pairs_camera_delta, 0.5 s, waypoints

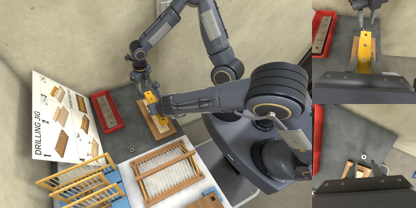R -73 -95 919, 2 62 78, 61 -63 48, 40. L -2 12 805, -25 4 97, 91 -33 25, 36. Base. Camera 1530, -2 -62 -78

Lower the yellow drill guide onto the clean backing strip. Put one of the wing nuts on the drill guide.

R: position x=+0 y=+0 z=+0 rotation rx=+0.3 ry=+0.1 rz=+0.1 | L: position x=-1 y=+6 z=+8 rotation rx=+0.1 ry=+0.1 rz=-0.2 grip=-10 | base forward=+0 left=+0 turn_left=+0.0
